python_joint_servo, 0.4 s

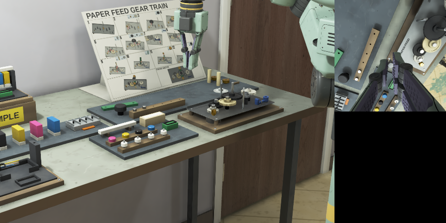R joints 46 114 -71 106 -61 99 133, 643 106 160, 1 1 -100, -91 -42 -1, 8. Torso joints 553. Base. Camera -505 1156 570, 72 -61 -34, -64 -77 1
arm.servo_j([0.797, 1.991, -1.241, 1.855, -1.071, 1.732, 2.314])
arm.gripper.move(0.008)
torso.move(0.553)
base.move(0.000, 0.000, 0.000)

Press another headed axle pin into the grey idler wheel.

arm.servo_j([1.075, 1.938, -1.106, 2.058, -1.013, 1.772, 2.273])
arm.gripper.move(0.000)
